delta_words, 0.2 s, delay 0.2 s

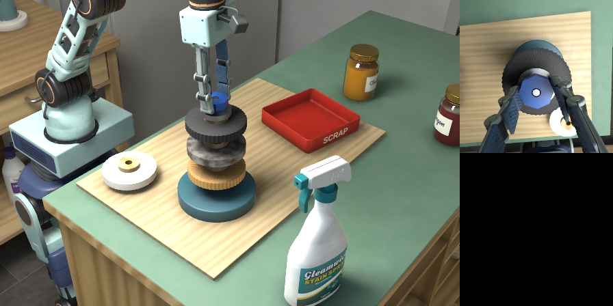R -26 576 967, 7 100 -5, -53 -1 -85, 47. Base. Camera 842, 0 59 80, 100 0 0

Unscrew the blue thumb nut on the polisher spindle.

R down 4 ccw 1 close 9 B500500500
